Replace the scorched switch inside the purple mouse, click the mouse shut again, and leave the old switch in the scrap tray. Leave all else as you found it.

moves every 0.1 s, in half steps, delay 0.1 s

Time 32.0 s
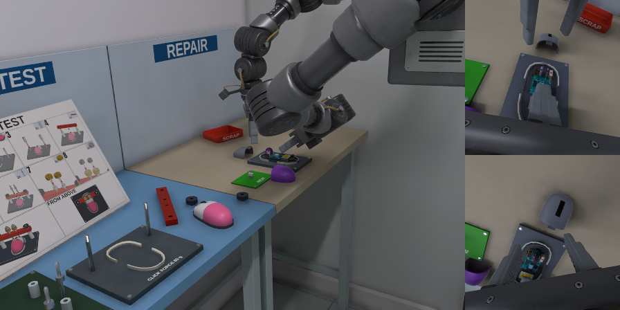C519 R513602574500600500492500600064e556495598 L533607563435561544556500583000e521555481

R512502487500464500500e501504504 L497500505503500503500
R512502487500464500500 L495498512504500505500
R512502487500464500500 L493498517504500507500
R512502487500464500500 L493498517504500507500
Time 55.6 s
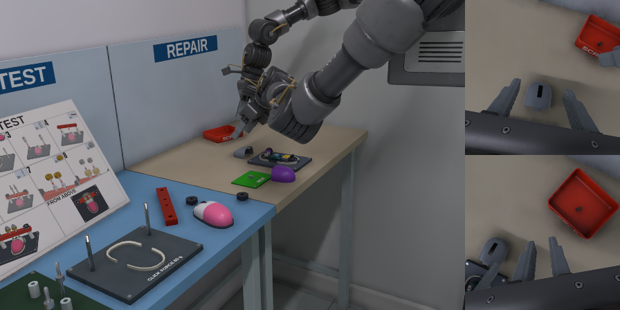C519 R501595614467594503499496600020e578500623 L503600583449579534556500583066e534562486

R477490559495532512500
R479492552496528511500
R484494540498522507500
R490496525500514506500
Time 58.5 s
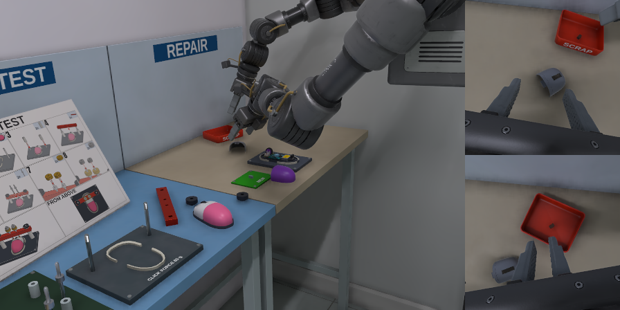C519 R496593628459591510525500597020e581503625 L502602589459574553578497563066e533564483

L498498515508534503500
L496498517508532503500
L497498518508532503500
L499498517508534503500
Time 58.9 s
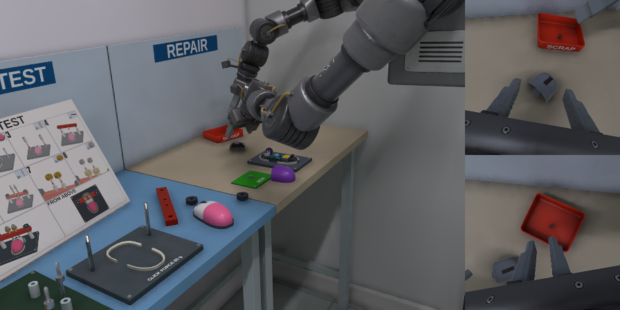C519 R496593628459591510525500597020e581503625 L501602593472570566591497542066e530563480

L499496514510534502500
L499496514510532502500
L498496515508532503500
L500498516508532503500
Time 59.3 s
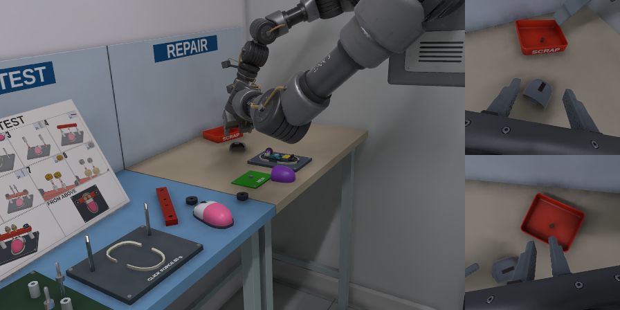C519 R496593628459591510525500597020e581503625 L501601596488564575598497519066e526560481

L500498516508532503500
L501498513508532503500
L501496510505526503500
L500498506504518502500
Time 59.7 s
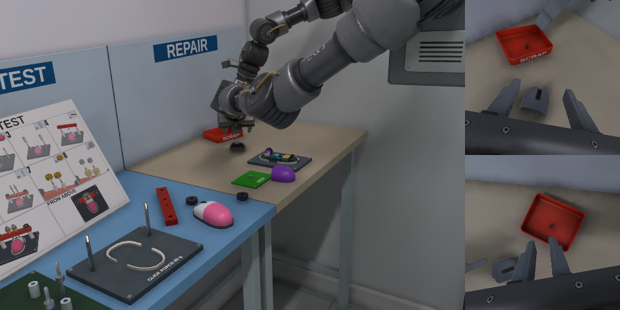C519 R496593628459591510525500597020e581503625 L501601599504560580600499495066e521552485

L500498503
hold
hold
L500518500
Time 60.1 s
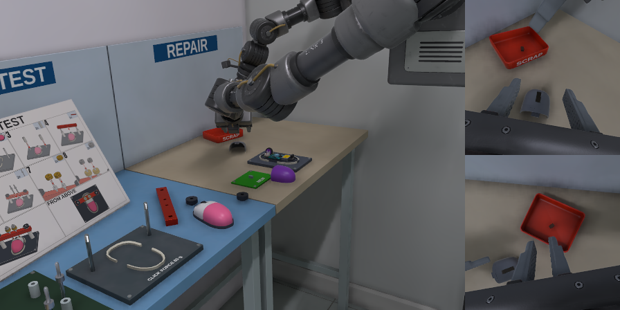C519 R496593628459591510525500597020e581503625 L501600600508559580599500490066e520548488

L498538501e507490515
L500548500e510488521
L500546500e515484527
L500534500e515486527
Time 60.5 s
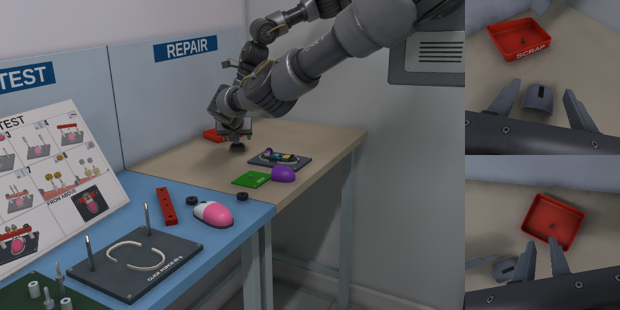C519 R496593628459591510525500597020e581503625 L501608600508559580599500490066e521547491

L499522498e511490519
Le507496508
R500498500
hold
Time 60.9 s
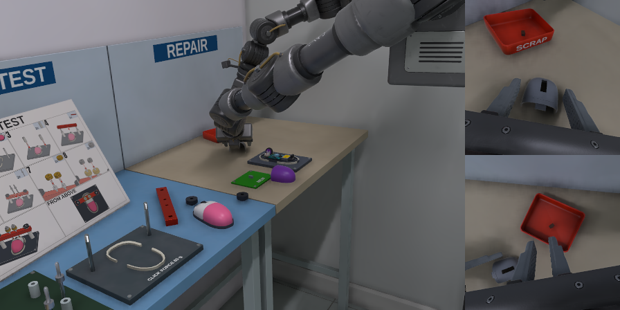C519 R496593628459591510525500597020e581503625 L501612600508559580600500490066e524545495

L500500500
hold
hold
L500502500500500500460
L501504502500500500460
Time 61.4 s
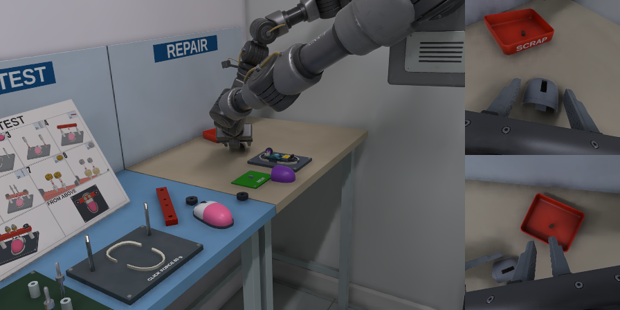C519 R496592628459591510525500597020e581503625 L501612600508559580600500490066e524544495

L501502502500500500460
L500500500500500500460
L499500498500500500490
L499500498500500500490
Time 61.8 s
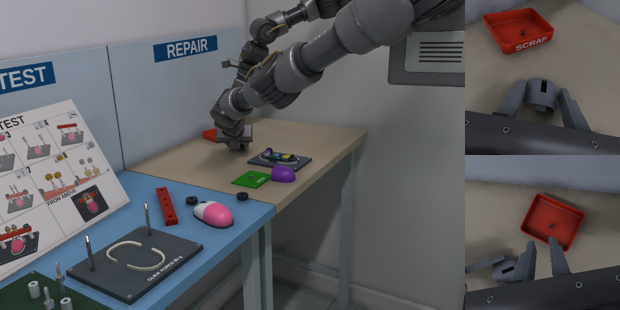C519 R496592628459591510525500597020e581503625 L501613600508559580599500490049e525543497

L502500499500500500490
L502500499500500500490
L500500500500500500490
hold
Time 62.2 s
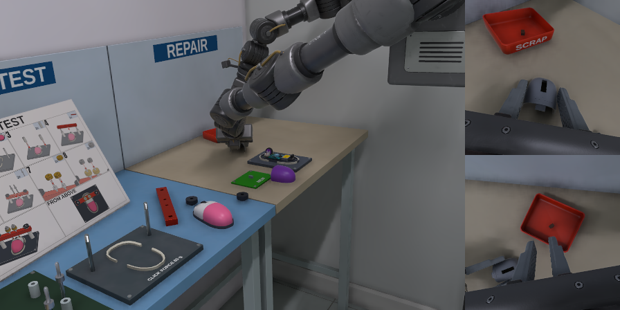C519 R496592628459591510525500597020e581503625 L501613600508559580599500490047e525544496

hold
L500496500
L500480500
L502460499e465516454
